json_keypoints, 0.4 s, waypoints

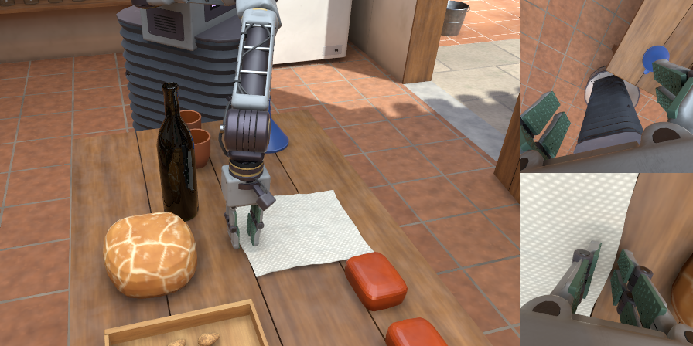R 558 -652 20, -3 -3 -100, -71 -70 4, 26. L 500 -89 378, 0 0 -100, 0 -100 0, 112. Camera 962 -1334 703, -39 73 -56, 88 48 1
{"right": {"points": [561.4, -648.8, 140.2, 574.7, -636.2, 19.4, 541.8, -668.5, 21.2]}, "left": {"points": [500.3, -89.6, 498.3, 500.1, -155.4, 378.2, 500.1, -23.4, 378.4]}}

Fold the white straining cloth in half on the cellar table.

{"right": {"points": [546.6, -661.7, 137.0, 558.8, -649.9, 16.0, 526.1, -682.1, 18.3]}, "left": {"points": [500.4, -89.3, 498.3, 500.3, -155.2, 378.3, 500.3, -23.2, 378.4]}}
